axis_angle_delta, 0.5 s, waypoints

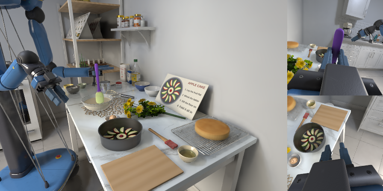R 483 -409 251, 65 -31 -70, -43 -90 0, 25. L 508 59 264, 37 -92 16, -93 -37 1, 19. Base. Camera 816 -1052 502, 0 94 -34, 100 0 0

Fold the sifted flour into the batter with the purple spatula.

right position: -0.1 0.0 0.1; rotation: 0.81 0.56 -0.18 0.1
left position: -0.9 -0.4 1.6; rotation: -0.98 -0.17 -0.06 0.7; gripper: 0.0
base: 0.0 -0.1 0.0
